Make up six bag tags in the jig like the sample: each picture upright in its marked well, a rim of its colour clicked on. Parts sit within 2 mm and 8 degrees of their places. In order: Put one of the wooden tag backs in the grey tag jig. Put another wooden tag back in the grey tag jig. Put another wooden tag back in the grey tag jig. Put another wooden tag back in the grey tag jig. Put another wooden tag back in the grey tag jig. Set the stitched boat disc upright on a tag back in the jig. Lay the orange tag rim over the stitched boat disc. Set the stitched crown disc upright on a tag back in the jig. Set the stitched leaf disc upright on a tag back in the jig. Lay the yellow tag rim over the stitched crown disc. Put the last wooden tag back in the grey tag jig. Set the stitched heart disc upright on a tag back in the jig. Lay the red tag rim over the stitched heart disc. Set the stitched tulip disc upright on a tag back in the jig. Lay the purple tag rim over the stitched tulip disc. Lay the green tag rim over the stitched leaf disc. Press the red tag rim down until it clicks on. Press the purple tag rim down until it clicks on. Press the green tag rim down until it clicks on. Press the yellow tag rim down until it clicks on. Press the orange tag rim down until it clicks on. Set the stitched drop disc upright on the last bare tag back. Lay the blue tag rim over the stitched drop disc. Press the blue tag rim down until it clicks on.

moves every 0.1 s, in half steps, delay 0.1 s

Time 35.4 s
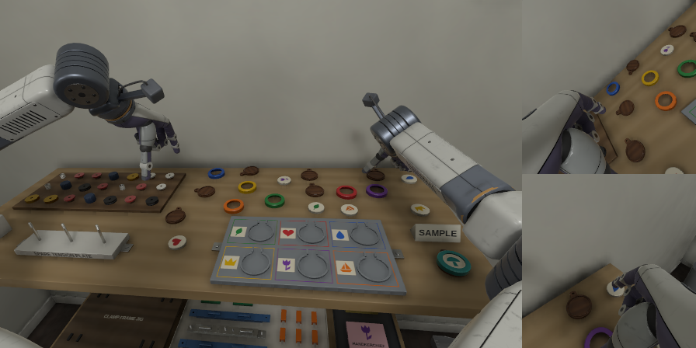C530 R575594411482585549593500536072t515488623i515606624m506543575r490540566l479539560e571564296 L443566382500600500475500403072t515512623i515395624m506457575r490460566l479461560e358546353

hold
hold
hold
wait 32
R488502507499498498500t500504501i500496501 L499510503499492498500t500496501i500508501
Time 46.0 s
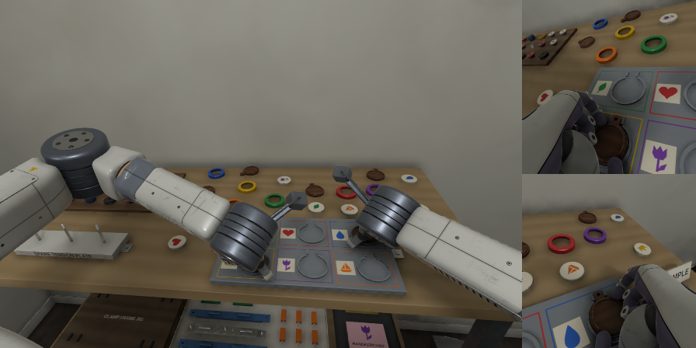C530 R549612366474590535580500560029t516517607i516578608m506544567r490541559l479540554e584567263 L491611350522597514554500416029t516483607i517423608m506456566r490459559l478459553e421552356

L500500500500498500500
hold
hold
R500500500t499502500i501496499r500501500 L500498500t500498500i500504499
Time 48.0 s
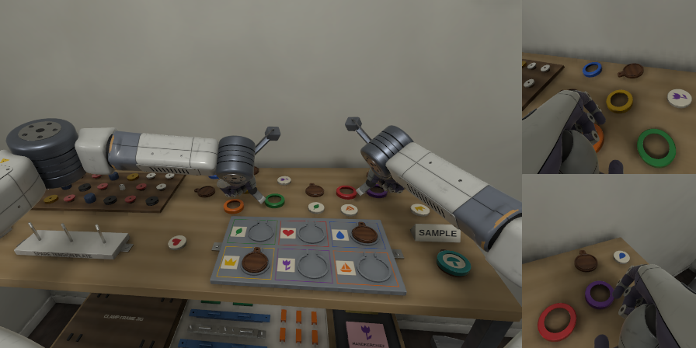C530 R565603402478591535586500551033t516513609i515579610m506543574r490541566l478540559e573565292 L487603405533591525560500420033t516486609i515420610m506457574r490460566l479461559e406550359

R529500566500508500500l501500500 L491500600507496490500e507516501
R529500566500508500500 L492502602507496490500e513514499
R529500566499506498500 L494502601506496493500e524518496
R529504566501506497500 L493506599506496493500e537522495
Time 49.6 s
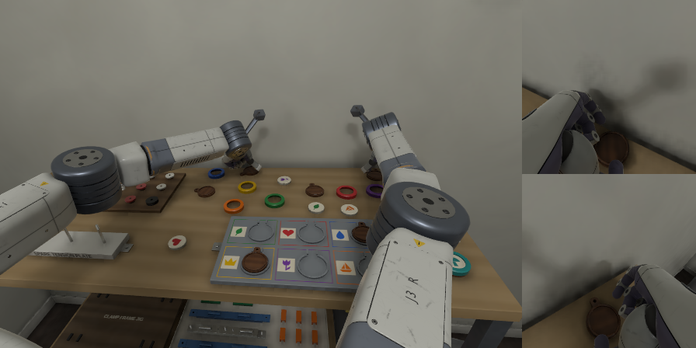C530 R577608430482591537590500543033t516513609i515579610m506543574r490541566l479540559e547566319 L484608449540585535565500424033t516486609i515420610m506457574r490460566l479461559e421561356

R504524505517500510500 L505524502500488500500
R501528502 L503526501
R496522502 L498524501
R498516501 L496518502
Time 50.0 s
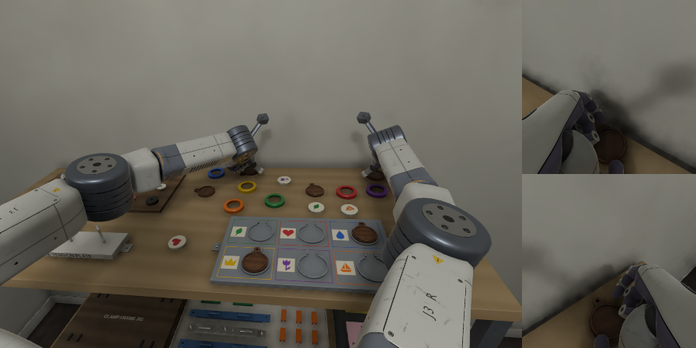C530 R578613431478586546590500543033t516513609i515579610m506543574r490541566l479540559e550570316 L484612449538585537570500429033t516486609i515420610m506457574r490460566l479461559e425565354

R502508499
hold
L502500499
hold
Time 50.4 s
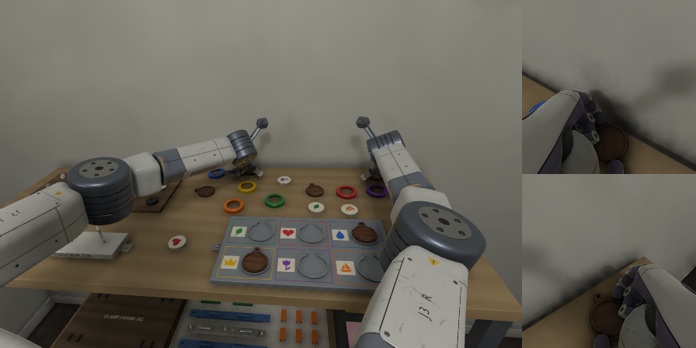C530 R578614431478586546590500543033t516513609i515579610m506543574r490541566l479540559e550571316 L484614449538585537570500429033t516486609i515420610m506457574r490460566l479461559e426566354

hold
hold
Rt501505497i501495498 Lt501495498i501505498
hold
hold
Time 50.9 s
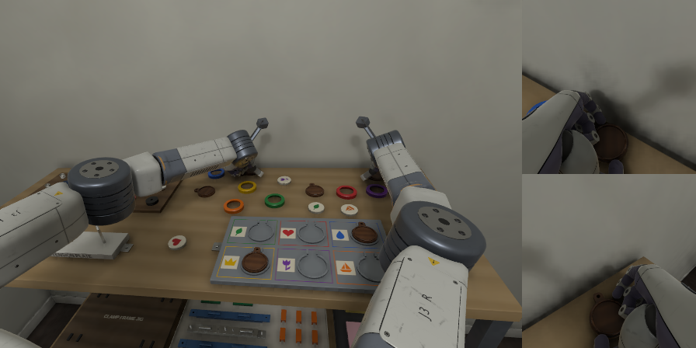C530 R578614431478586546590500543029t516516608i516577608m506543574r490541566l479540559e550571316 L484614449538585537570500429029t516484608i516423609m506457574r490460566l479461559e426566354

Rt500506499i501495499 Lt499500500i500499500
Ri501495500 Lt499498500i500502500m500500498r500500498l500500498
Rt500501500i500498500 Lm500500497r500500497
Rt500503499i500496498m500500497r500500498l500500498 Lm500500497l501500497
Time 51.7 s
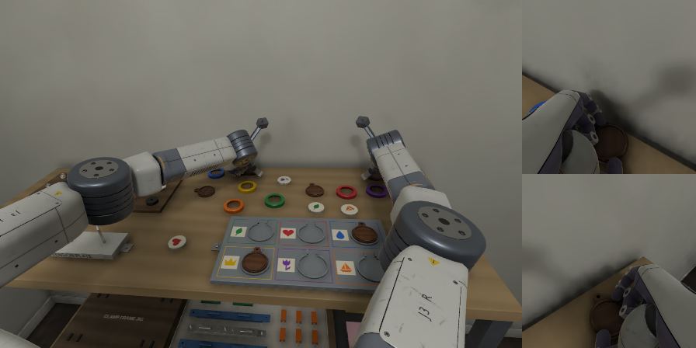C530 R577613431478586546590500543026t517518607i516575608m506544571r490540563l479540557e550570316 L484613449538585537570500429029t516483608i516423608m506457569r490460561l479460555e425565354

R491448474502498499500e550474465 L510448478500522500500t501497499i501503499m500499498r500499498l500499498e437472525
R483450451500496500500m500500497r500501498l500501498 L518448457500540500500e413474530
R474468426500494500500 L529466437500554500500
R470486413500492500500 L536484423499564498500
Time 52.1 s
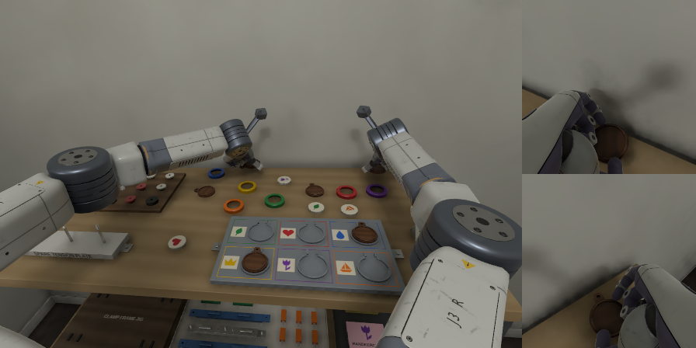C530 R576605426478586546590500544026t517518607i516575608m506544568r490541560l478540555e559566309 L487605444543585531558500419029t516483608i516423608m506456566r490459559l479459553e415560358

R470498406498492501500 L538496418499566498500
R468500407498492501500 L539500420500566500500
R467502410498492501500e548498420 L539502420500568500500e455498507
R467502410498492501500e541494423 L539502420497568499500e467498504
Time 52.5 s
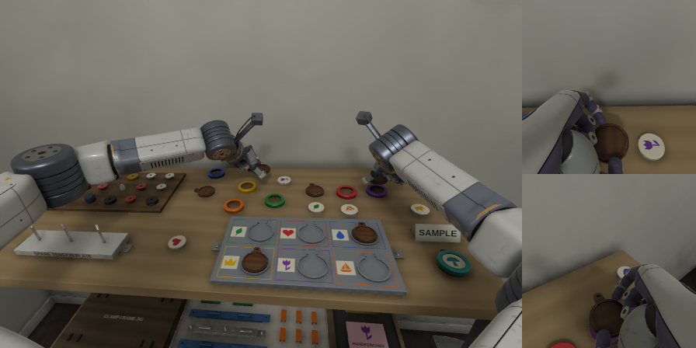C530 R568603404476586545587499549026t517518607i516575608m506544566r490541560l478541554e576567287 L496603425553585506509501400029t517483608i517423608m506456566r490459559l479459553e396560361

R469502409501492502500e535496421 L540500421497566499500e479506503
R469502409501494502500 L540502421500566500500
R469502409498494501500 L542502421500566500500
R469502409498492501500 L542502421500566500500
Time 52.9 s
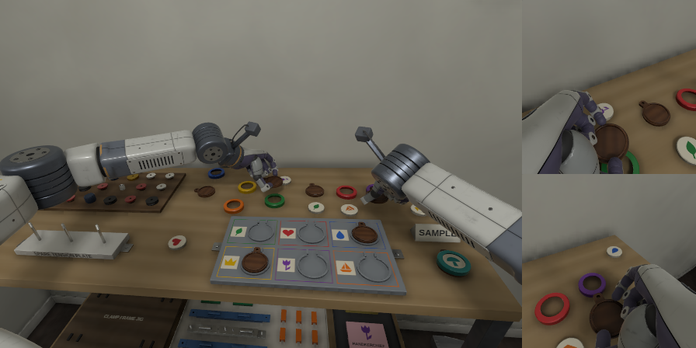C530 R561603385474586544585499553026t517518607i516575608m506544566r490541560l478541554e583566271 L504603407549585480462500408029t517483608i517423608m506456566r490459559l479459553e394562361

R469502409498492501500 L542500421500568500500
R469502409498492501500 L541500419500566500500
R469502409498492501500 L541500419500566500500
R469502409498492501500 L543502418500566500500
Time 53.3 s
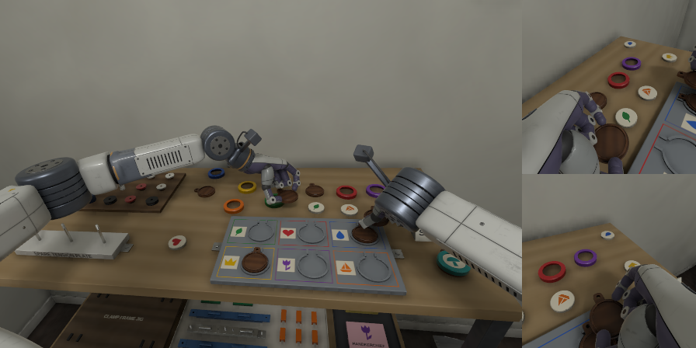C530 R554603365472586542582499557026t517518607i516575608m506544566r490541560l478541554e586565254 L512603389534585459423500436029t517483608i517423608m506456566r490459559l479459553e403569360

R469502409500492500500 L544504420500566500500
R471512419500494500500 L538512427500562500500e581508480
R478524435498494501500 L529522441499550498500e568502481
R485524461 L519522463500532500500
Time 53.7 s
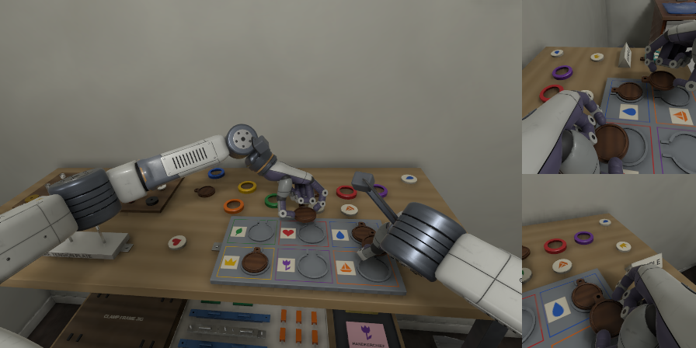C530 R548604347470586541580499560026t517518607i516575608m506544566r490541560l478541554e586563240 L520604372512585448403500477029t517483608i517423608m506456566r490459559l479459553e419572356

R493512484 L509514485
hold
hold
hold
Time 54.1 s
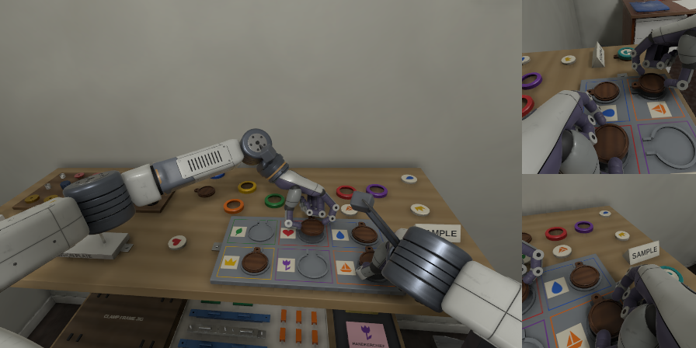C530 R547607344469586540579500562026t517518607i516575607m506544566r490541560l478541554e586563238 L521607369507585447401500486029t517483608i517423608m506456566r490459559l479459553e422572355

hold
R502508499506508504500 L499508503
R503516497510514507500 L499518503e500502500
R503518497 L499520503e496498500
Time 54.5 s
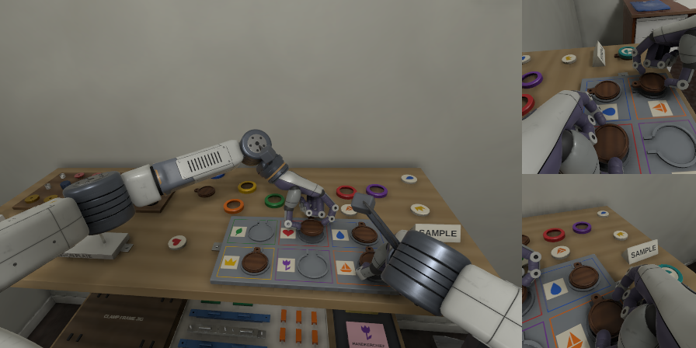C530 R547608343469584544582500557026t517518607i516575607m506544566r490541560l478541554e585563237 L521609369507585447401500486029t517483608i517423608m506456566r490459559l479459553e422572355

R502514499 L499514503e498496501
R501510502500502500500 L500510500e498496501
R500508500 L500508500e498494501
hold
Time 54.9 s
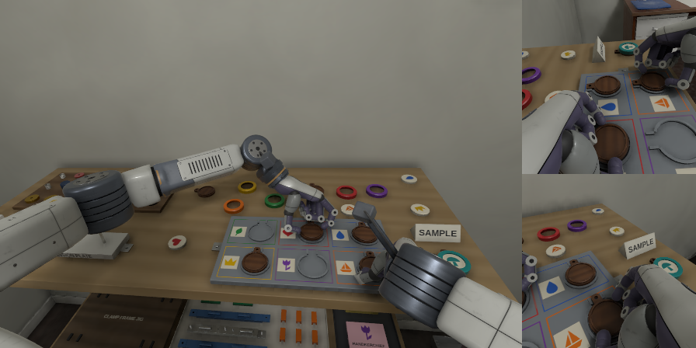C530 R547611343470584546583500556026t517518607i516575607m506544566r490541560l478541554e585563237 L521611369507585447401500486029t517483608i517423608m506456566r490459559l479459553e421571355

hold
hold
Rt500502499i500498500 Lt500499499i500501499
R500498500t499500500i500500501 L500496500t499500500i500501500
R500488500t499498501i500502500 L500486500t500502501i500498501
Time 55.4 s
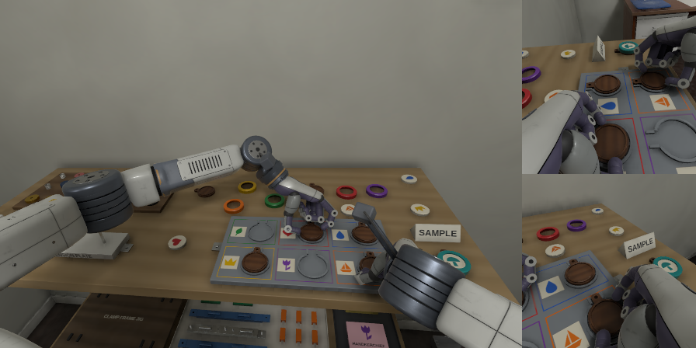C530 R547611343470584546583500556026t517518607i516575608m506544566r490541560l478541554e585563237 L521611369507585447401500486029t517483607i517423608m506456566r490459559l479459553e421571355

R501476502500496500500t499495503i499504501 L498476501502498499500t499504502i499497503
R501464513497484497500i499505502m500500502r500500501l500500501 L485464511502488499500i499497502m500500502r500500501l500501501
R500460526493470494500m500500505r500500502l500499503 L467458523504476500500t499502501m500501505r500500503l500500502
R499472542492454491500m500500506l501498503 L441472541507464501500m500501505r500500504l500500503
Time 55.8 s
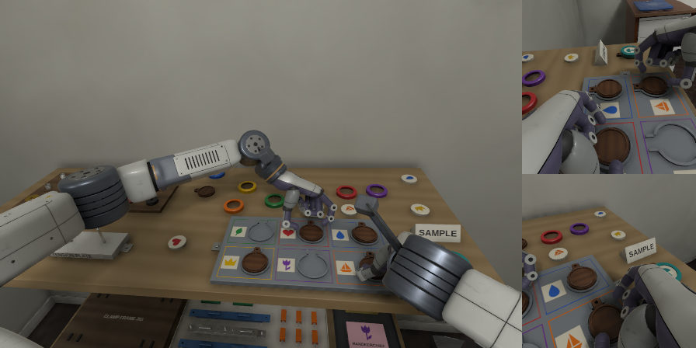C530 R547605345467585542578500562032t516514609i515579609m506544567r490541560l478541554e585562238 L519605371511585449402500480034t516487609i516420610m506456567r490459560l478460554e414567358

R500488555491442489500m500500505r500500502l501499504 L423488553508454503500t500499500m500500505l500500503e385466522
R502496560492436486500m500500503r500500502e504500553 L416500557508450503500m500500503r500500502e389460516
R502498560493434484500r500500502l500500502 L417500556509450505500m500500502r500500502l500500502
R501498558495436483500m500500501r500500502 L419500555507450506500m500500501r500500502
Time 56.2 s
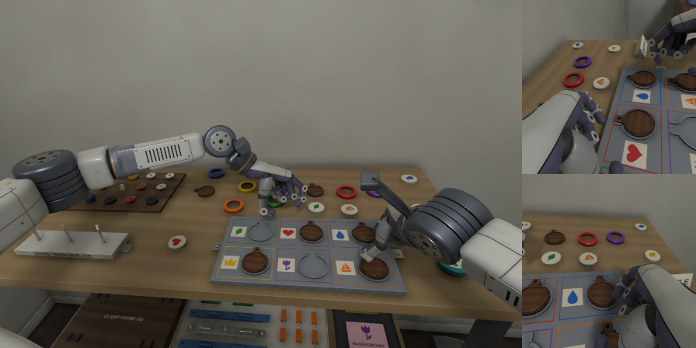C530 R547603356461590520546500589033t516513610i515580610m506543573r490541563l479539558e586563248 L504603382524589461414500449033t516486609i516420610m506456573r490459564l478460557e391559361

R500500559496436482500r500500502l500500501 L418498558507450506500m500500501l500500501
R500500559498436481500 L418500558505450507500r500501501e436448489
R500500559499434483500r500499501 L418500558506450508500r500501501
R500500559503434481500r500499501 L418500558504448509500l501501501
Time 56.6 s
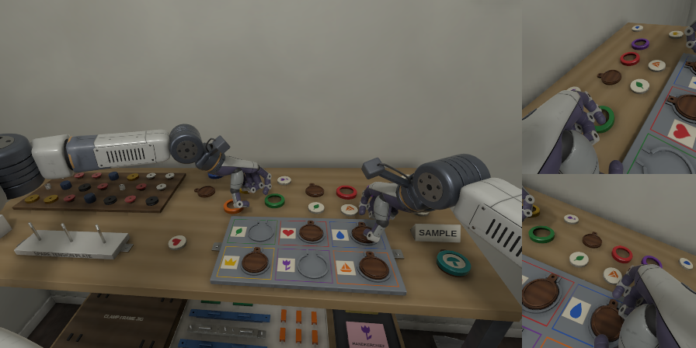C530 R548603367468595500500500600033t516513610i515580610m506543574r490541565l479539560e584565266 L486603395532592476439500421033t516486609i516420610m506457574r490460565l478460558e377549359

R499500557505436481500e473500593 L420500557504448509500
R497500558507436482500 L418500558504448509500
R499500557508434483500 L418500558502450510500
R500508555511434484500 L420506557500450511500e486482493
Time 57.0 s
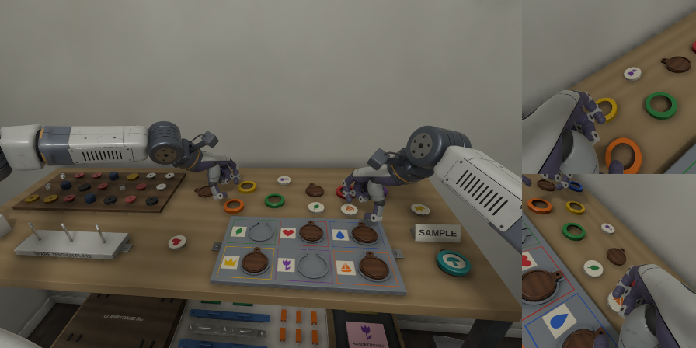C530 R548603379482598491454500589033t516513610i515580610m506543574r490540566l479539560e577566286 L469603408532594491472500404033t516486609i516420610m506457574r490460566l479461559e370545356

R500514555511438484500 L424512555500450511500e494486496
R500524546510448487500 L437520545502458510500e500498500
R500528535509460492500 L454528533501468506500e503504501
R501520517505478496500 L475520518500482504500e505504502
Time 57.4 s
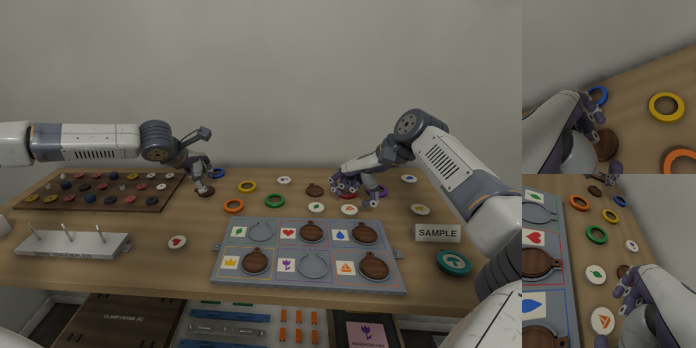C530 R548607390495600493421500562033t516513610i515580610m506543574r490540566l479539560e566567302 L454606419527596501505500400033t516486609i516420610m506457574r490460566l479461559e369544356

R502506505
hold
L502500499
R499502498t500504497i501495498 L501502502
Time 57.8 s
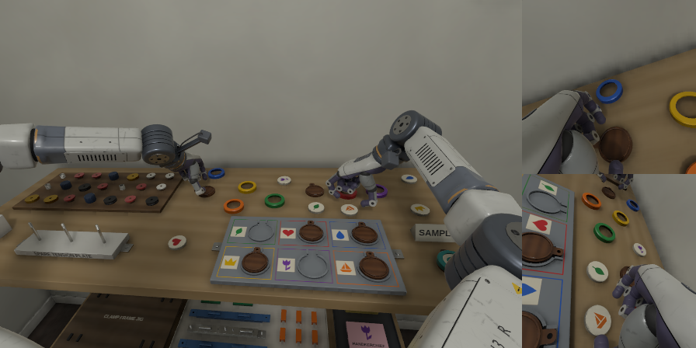C530 R548608391496600494418500557033t516513610i515580610m506543574r490540566l479539560e565567303 L452608420526597502510500400033t516486609i516420610m506457574r490460566l479461559e369544356

R502508495 L502508505
R502514490t501505497 L506514508
R501522493t500509498i501493497m500500499r500500499l500500499 L507520506
R501528497t500501500i500500499m500500501r499500500l501500500 L503526503
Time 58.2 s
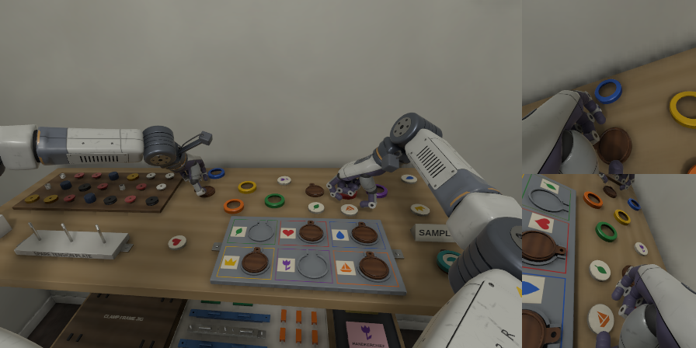C530 R548610390496600494418500557026t516518606i516575608m506543574r490540566l479539560e566568302 L453610421526597502510500400033t516486609i516420610m506457574r490460566l479461559e371545357

R500524500t500499500i500501500l501500500 L498524501
R500516500m500500501r500500501 L498518501
R499508498 L500508500
hold
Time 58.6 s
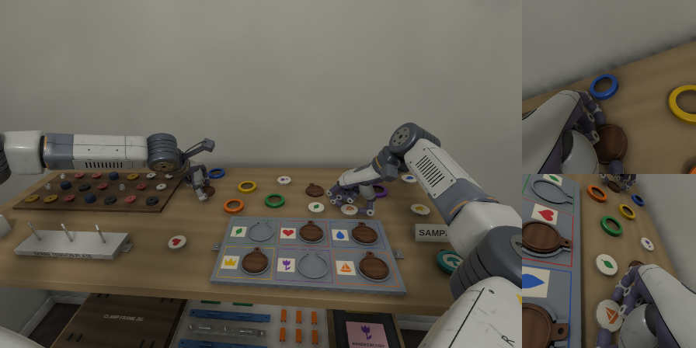C530 R548615390496600494418500557025t516519606i516575607m506543575r490540566l479539559e566570301 L453614422526597502510500400033t516486609i516420610m506457574r490460566l479461559e371548357

hold
hold
Rt500504500i500495500 Lt501495497i501505497
hold
hold
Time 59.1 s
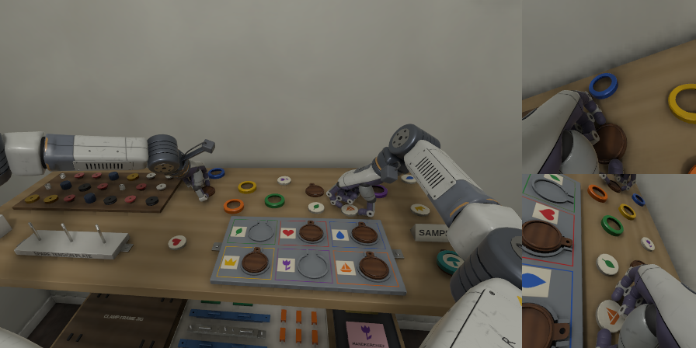C530 R548615390496600494418500557022t516521606i517572607m506543575r490540566l479539559e566570301 L453614422526597502510500400029t516483607i516423608m506457574r490460566l479461559e371548357

Rt500498500i501495500 Lt500497499i500500499
Lt500495499i500503499m500500498r500499498l500500499
Ri500496501 Li500504499m500500497r500500497l500500497
Ri500496501 Lm500500497
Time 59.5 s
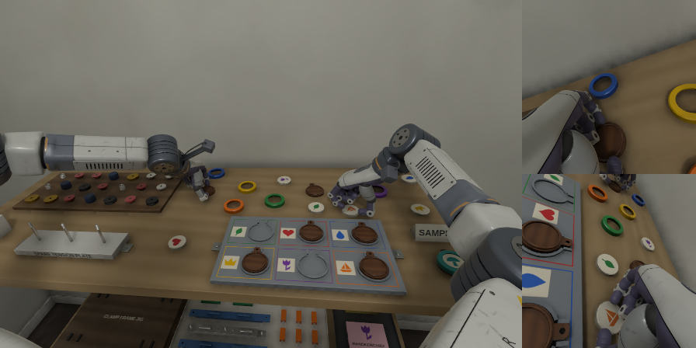C530 R548614390496600494418500557021t516519606i518567607m506543575r490540566l479539559e566570301 L453615422526597502510500400028t516482607i516422608m506456573r490460564l479461558e371548357

Ri500496501 Lm500500497r500500497
Ri501495500 Lm500500497r500500497l500499498
Ri501495500
Ri500495500 Lm500500497r500499498l500499498
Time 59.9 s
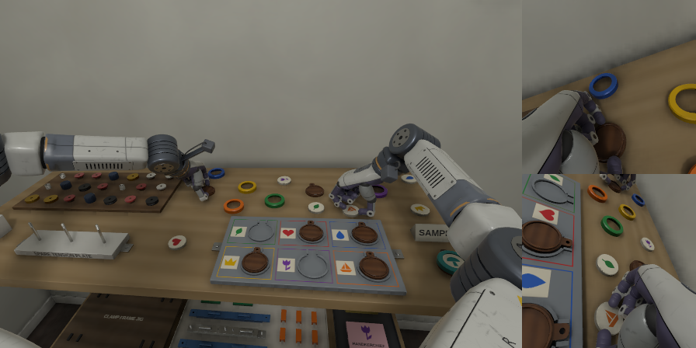C530 R548614390496600494418500557018t516519606i518561607m506543575r490540566l479539559e566570301 L453614422526597502510500400028t516482607i516422608m506456569r490460561l478460555e371548357

Ri500496501
Ri500496501
Ri500496501 Lr499499499
Ri500495500
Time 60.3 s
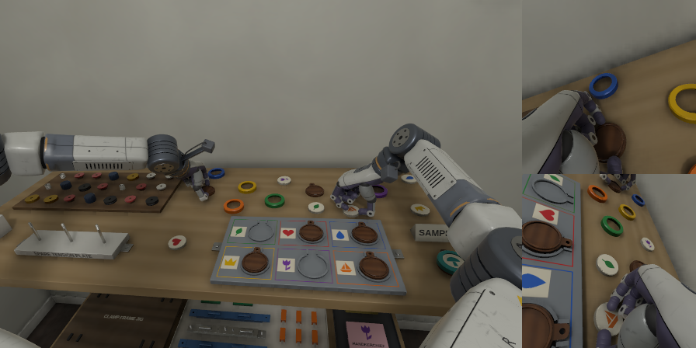C530 R548614390496600494418500557016t516519606i519557608m506543575r490540566l479539559e566570301 L453614422526597502510500400028t516482607i516422608m506456567r490459560l478459554e371548357

Ri501495500
Rt500502500i500499500
Rt500504500i500499499m500500497r500500498l500500498
R501496502t500504499r500500497
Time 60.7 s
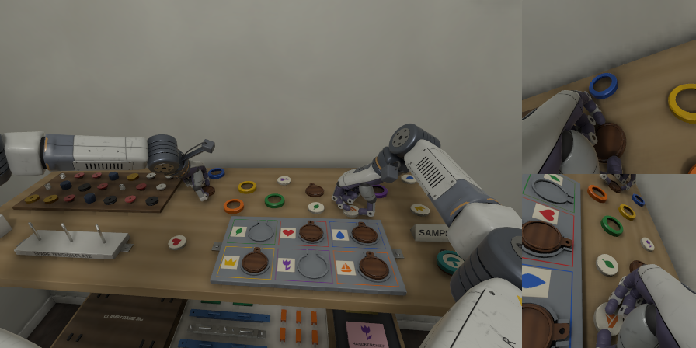C530 R548614390496600494418500557013t516521606i519553607m506543574r490540566l479539559e566570301 L453614422526597502510500400028t516482607i516422608m506456567r490458559l478459554e371548357

R501484502t500504499i500498499m500500497l500500497
R498464496502506499500m500500497r500500497
R499448487502520499500i500498500m500500497r500500497l500500498
R501452482500526500500t501504501i500500501m500500503r500500503l500500503 L499498498
